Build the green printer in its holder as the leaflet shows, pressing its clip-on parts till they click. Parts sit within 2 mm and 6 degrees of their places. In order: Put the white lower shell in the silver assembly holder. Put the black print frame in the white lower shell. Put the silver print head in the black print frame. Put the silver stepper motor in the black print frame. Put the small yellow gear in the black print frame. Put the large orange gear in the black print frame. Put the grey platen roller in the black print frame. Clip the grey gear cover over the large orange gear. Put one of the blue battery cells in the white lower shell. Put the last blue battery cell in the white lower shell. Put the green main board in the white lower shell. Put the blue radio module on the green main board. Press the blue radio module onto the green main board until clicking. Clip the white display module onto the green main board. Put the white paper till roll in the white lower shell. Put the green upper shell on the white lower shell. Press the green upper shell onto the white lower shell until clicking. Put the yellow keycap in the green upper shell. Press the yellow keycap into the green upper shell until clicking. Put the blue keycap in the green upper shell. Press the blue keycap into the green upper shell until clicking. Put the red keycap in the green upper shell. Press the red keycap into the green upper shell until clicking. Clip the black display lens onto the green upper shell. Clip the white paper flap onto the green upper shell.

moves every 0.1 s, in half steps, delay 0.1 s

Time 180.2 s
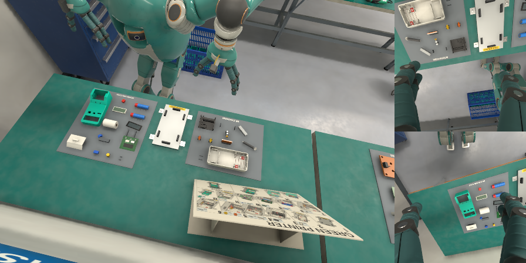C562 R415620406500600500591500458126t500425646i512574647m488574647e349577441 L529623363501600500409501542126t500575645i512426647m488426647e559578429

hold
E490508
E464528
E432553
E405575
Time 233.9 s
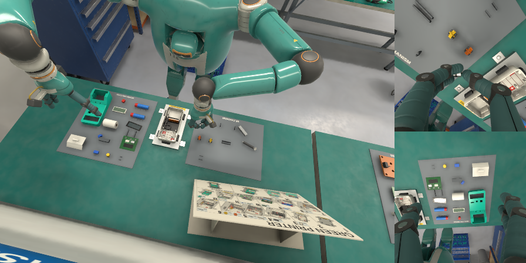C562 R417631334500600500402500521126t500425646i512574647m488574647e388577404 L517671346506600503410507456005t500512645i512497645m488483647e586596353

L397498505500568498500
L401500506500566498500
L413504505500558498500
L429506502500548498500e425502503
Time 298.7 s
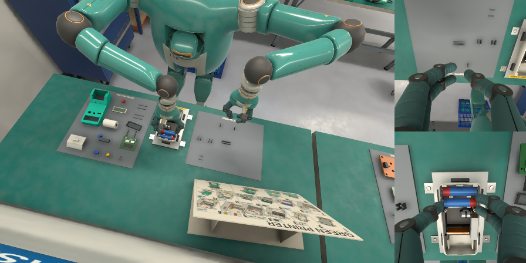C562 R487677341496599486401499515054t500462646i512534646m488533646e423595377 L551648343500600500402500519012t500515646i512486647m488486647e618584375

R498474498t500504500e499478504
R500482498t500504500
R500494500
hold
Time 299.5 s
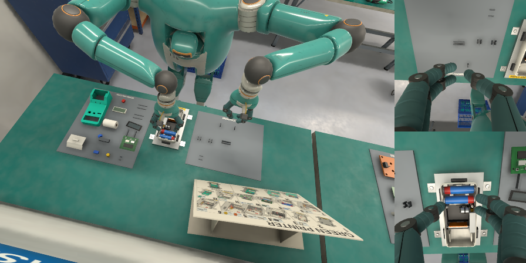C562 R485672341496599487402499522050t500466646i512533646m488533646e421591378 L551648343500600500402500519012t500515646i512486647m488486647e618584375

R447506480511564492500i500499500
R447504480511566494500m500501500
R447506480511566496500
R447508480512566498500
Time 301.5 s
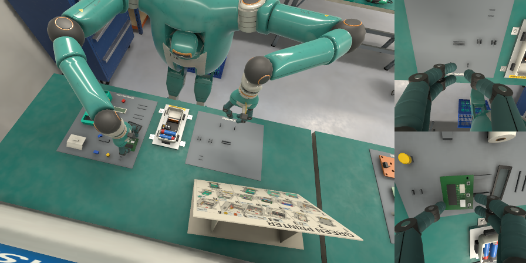C562 R450683328503599516519484597048t500467646i512532646m488532647e411602381 L551648343500600500402500519012t500515646i512486647m488486647e618584375

R500512500500500500500t500512500i500489500m500488500
Rt500503500i500498500m500497500
Rt500507499i500495499m500495499
Rt500506498
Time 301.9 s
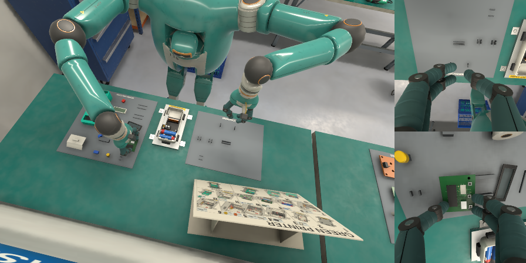C562 R450685328503599516520484597038t500472645i512527647m488527647e412603380 L551648343500600500402500519012t500515646i512486647m488486647e618584375

R500502502
R500500502
R500496502
R500490502
R500482500
R500480500
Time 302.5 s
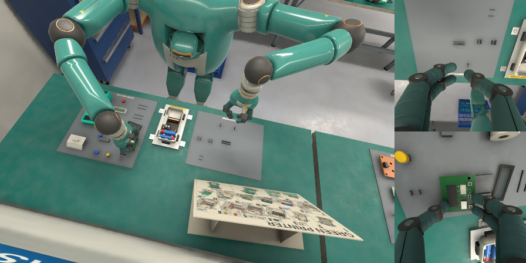C562 R450683328503599516520483597038t500472645i512527646m488527647e412603380 L551648343500600500402500519012t500515646i512486647m488486647e618584375

R500480500
R500480500
R500486498
hold
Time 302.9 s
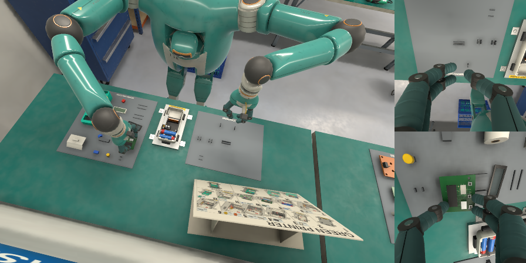C562 R450679328503599516519483597038t500472645i512527646m488527647e411601381 L551648343500600500402500519012t500515646i512486647m488486647e618584375

hold
hold
R520492508498500500500
R544484516494500501500
R569478521490500502500
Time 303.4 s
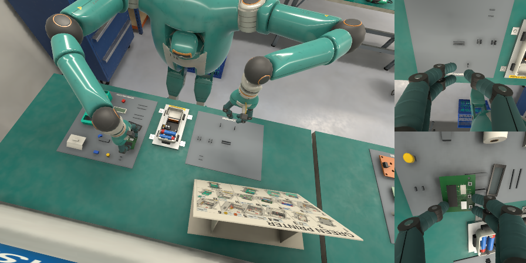C562 R452678329503599516520484597038t500472645i512527646m488527647e411600381 L551648343500600500402500519012t500515646i512486647m488486647e618584375

R589478527488500500500
R602484532488500500500
R609492533488500502500
R600498531488500502500e554482483
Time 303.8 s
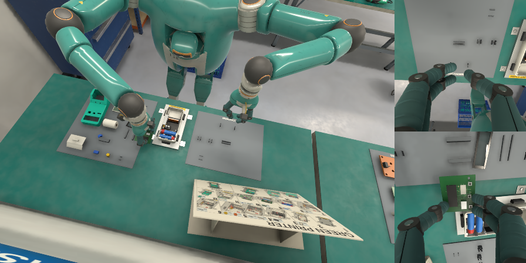C562 R470674334502600507520492598038t500472645i512527646m488527647e416595379 L551648343500600500402500519012t500515646i512486647m488486647e618584375

R583502526490500500500e547482488
R557506517494500499500e535494491
R537510511496500499500
R518510507
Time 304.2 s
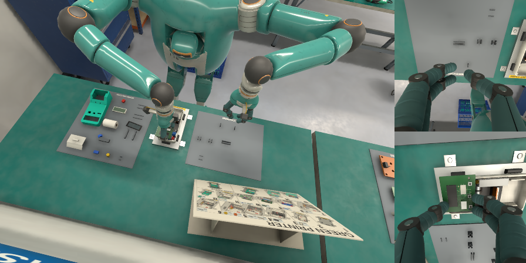C562 R488674339500600500520500598038t500472645i512527646m488527647e426592376 L551648343500600500402500519012t500515646i512486647m488486647e618584375

hold
R500500500
hold
hold
R500502500500502502500
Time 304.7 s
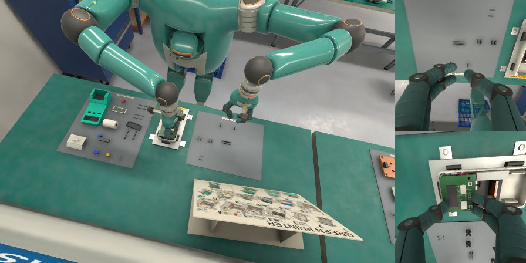C562 R491676340501600499520501598038t500472645i512527646m488527647e428592376 L551648343500600500402500519012t500515646i512486647m488486647e618584375

hold
R500504500
R498506498
R498508500
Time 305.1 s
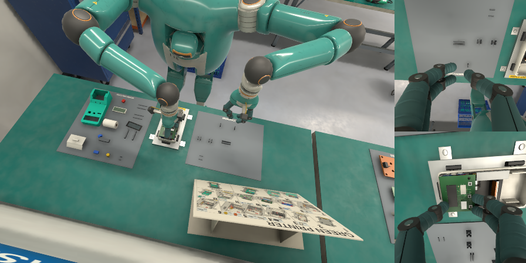C562 R491676340500600499521501598038t500472645i512527646m488527647e428592375 L551648343500600500402500519012t500515646i512486647m488486647e618584375

R500510500
R500510500
R500508500
R500506500
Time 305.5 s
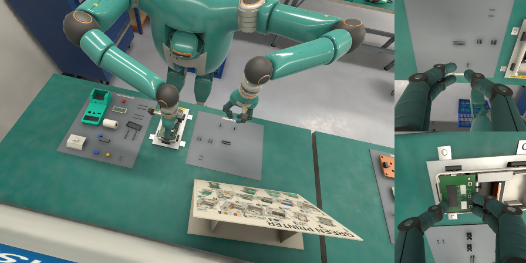C562 R490678340500600499521501598038t500472645i512527646m488527647e428594375 L551648343500600500402500519012t500515646i512486647m488486647e618584375

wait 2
R500502500t500507498i500495499m500495499
R500500500
Rt500505499i500497499m500497499
Rt500500499i500501500m500500499
Rt500497500i500503500m500503500
Rt500496500
Ri500503501
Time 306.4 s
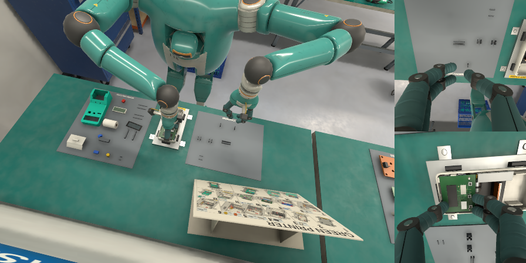C562 R490678340500600499521501598039t500472645i512528646m488528646e428594375 L551648343500600500402500519012t500515646i512486647m488486647e618584375

Ri500502500
R500496500i500501500
R500492500
R500486500
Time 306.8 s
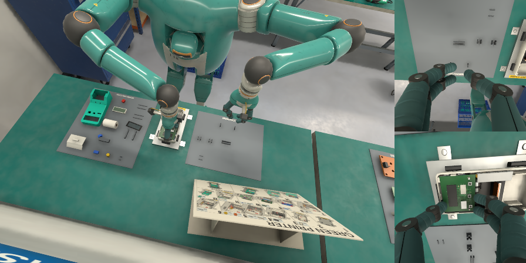C562 R490678340500600499521501598044t500469645i512530647m488530646e428594375 L551648343500600500402500519012t500515646i512486647m488486647e618584375

R498484498500498500500t500504500i500496500m500496500
R485482499500490500500t500511500i500488500m500488500
R467482501500478500500t500511500i500488500
R444488497500456498500t500511500i500488500m500488500
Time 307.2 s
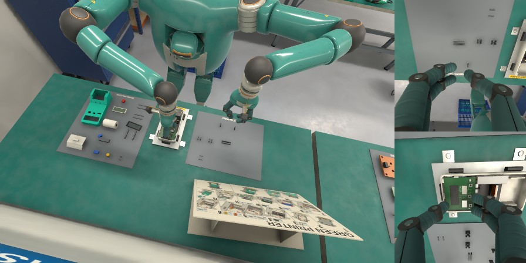C562 R488674340500600499515501599031t500475645i512524647m488523647e427592376 L551648343500600500402500519012t500515646i512486647m488486647e618584375

R424494497500440498500t500502500i500498500m500498500
R414498497500432500500t500505499i500496499m500496499
R412500498500430500500t500500501i500499500m500499500
R410500498500428500500t500503499i500496499m500497499
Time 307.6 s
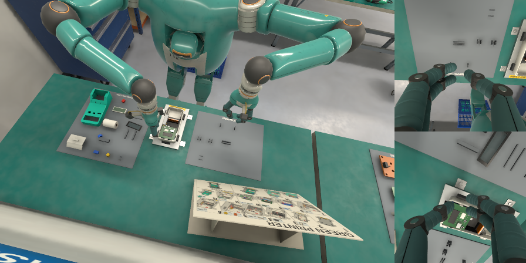C562 R471673339501600499470501595017t500482645i512517646m488516646e413591381 L551648343500600500402500519012t500515646i512486647m488486647e618584375

R409498496500428500500t500502500i500498500m500498500
R412498498500428500500m500499500
R412500498500428500500t500505499i500497499m500497499
R412500498500426500500t500500501i500499500m500500501e454498536
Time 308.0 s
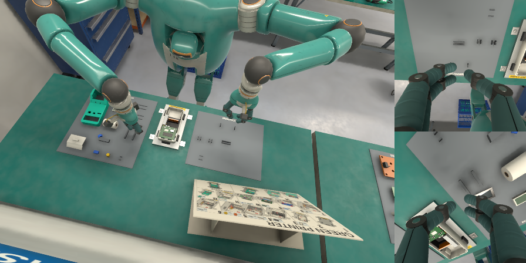C562 R452673339502600500425501566013t500484645i512515646m488514646e400593388 L551648343500600500402500519012t500515646i512486647m488486647e618584375

R411498496500428500500t500502499i500497499m500498499
R411498496500428498500t500500501i500500501m500500501
R410498498500428498500t500499501i500501501
R412498498500428498500m500501501
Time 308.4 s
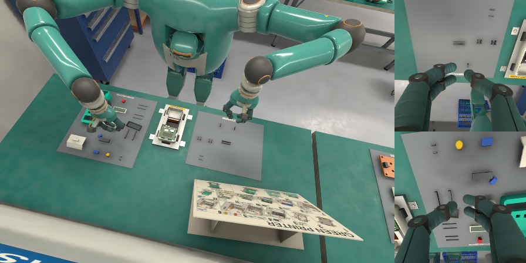C562 R432672338503600501401502517010t500486645i512513646m488513646e390593396 L551648343500600500402500519012t500515646i512486647m488486647e618584375

R416502497498428498500t500499500
R432516497498436498500
R453528497500448500500
R475534499500468500500
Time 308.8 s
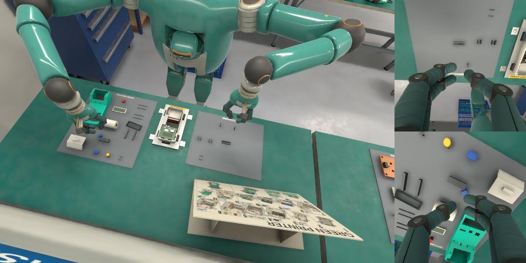C562 R415674338503600502406504467012t500485645i512514647m488514647e383596403 L551648343500600500402500519012t500515646i512486647m488486647e618584375

R494534499
R500520500
R500508500
hold
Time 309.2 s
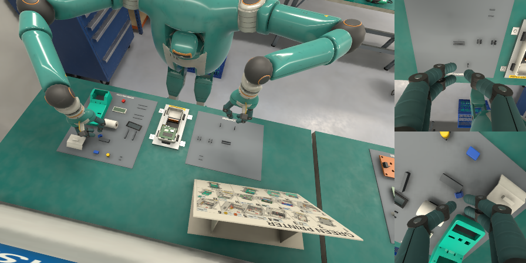C562 R413680337503600502409504458012t500485645i512514647m488514647e383599403 L551648343500600500402500519012t500515646i512486647m488486647e618584375

hold
R502512500e505498495
R504524501
R504524499
R500520500t500504500i500496500m500495500
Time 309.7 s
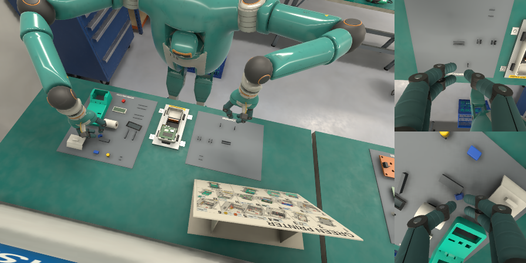C562 R413682337503600502409504458012t500485645i512514647m488514647e384599402 L551648343500600500402500519012t500515646i512486647m488486647e618584375

R498510500t500505500i500495500
Rt500505500i500495500m500494500
Rt500505500i500494500m500494500
Rt500501500i500499500m500499500
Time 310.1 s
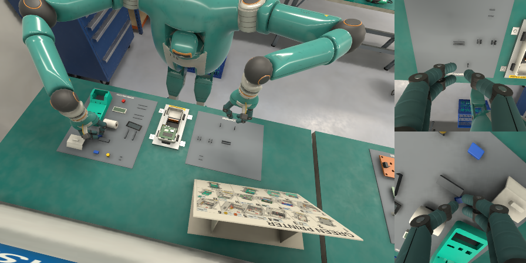C562 R413685338503600502409504459004t500489645i512510647m488509647e384601402 L551648343500600500402500519012t500515646i512486647m488486647e618584375

R500498500t500503498i500497498m500498498
R500496500t500505497i500496497m500498498
R500492500t500504498i500496498
R502488500t500504499i500496499m500497499
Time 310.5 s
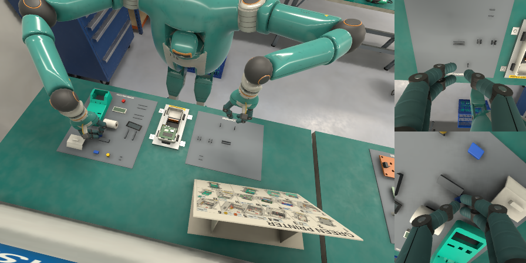C562 R413685338503600502409504459000t500492644i512507646m488506645e384601402 L551648343500600500402500519012t500515646i512486647m488486647e618584375

R500484500
R500482500
R500480500
R500480500
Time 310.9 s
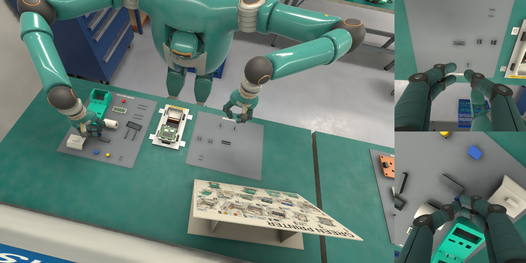C562 R413682338503600502409504459000t500494644i512507646m488504645e384599403 L551648343500600500402500519012t500515646i512486647m488486647e618584375

R500486500
hold
hold
hold
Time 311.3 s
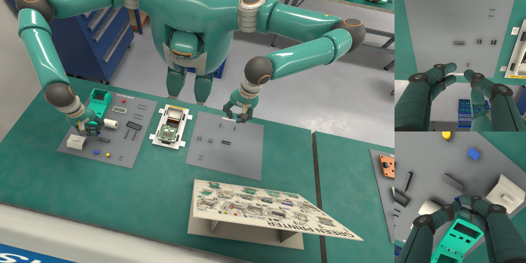C562 R413679338503600502409504459000t500494644i512507646m488504645e383598403 L551648343500600500402500519012t500515646i512486647m488486647e618584375

R518494500500506500500
R539486502500514502500
R558480506500520502500
R575478507500526502500
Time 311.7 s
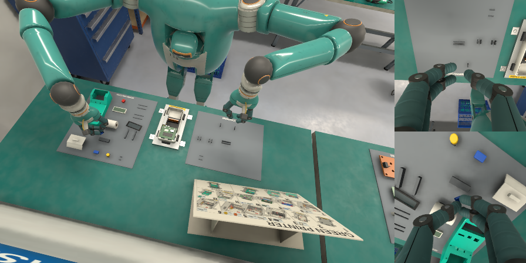C562 R419677338502600502406503465000t500494644i512507646m488504645e384597402 L551648343500600500402500519012t500515646i512486647m488486647e618584375

R593480508500534500500
R606482509500538500500e538484464
R609488513500538502500e545484460
R613490512500540502500e552490457
